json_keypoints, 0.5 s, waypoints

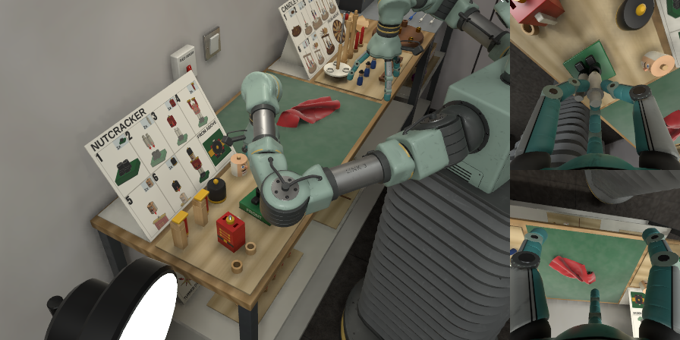R 383 9 242, 0 0 -100, 0 100 0, 142, tips 0 -82 147, 71 41 147, -71 41 147. L 375 446 143, 0 1 -100, 97 24 0, 19, tips 0 18 146, 15 -9 146, -15 -8 146. Base. Camera -334 996 931, 60 -45 -66, -60 -80 -1
{"right": {"points": [383.1, 8.9, 362.0, 382.6, -72.3, 242.1, 383.0, 89.8, 241.9], "thumb": [0.0, -81.8, 146.7], "index": [70.7, 40.8, 146.7], "middle": [-70.7, 40.8, 146.7]}, "left": {"points": [375.0, 445.5, 263.3, 393.7, 450.8, 143.3, 355.6, 441.5, 143.3], "thumb": [0.0, 18.3, 145.8], "index": [15.4, -8.5, 145.6], "middle": [-14.7, -8.2, 145.9]}, "base": [0.0, 0.0, 0.000]}

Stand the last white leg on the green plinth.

{"right": {"points": [383.7, 8.7, 361.9, 383.0, -72.5, 242.0, 383.5, 89.6, 241.8]}, "left": {"points": [372.9, 445.8, 251.3, 386.8, 449.1, 131.5, 363.0, 443.3, 131.1], "thumb": [0.0, 7.2, 140.6], "index": [0.3, 0.7, 137.3], "middle": [0.2, 0.1, 137.7]}, "base": [0.0, 0.1, 0.000]}
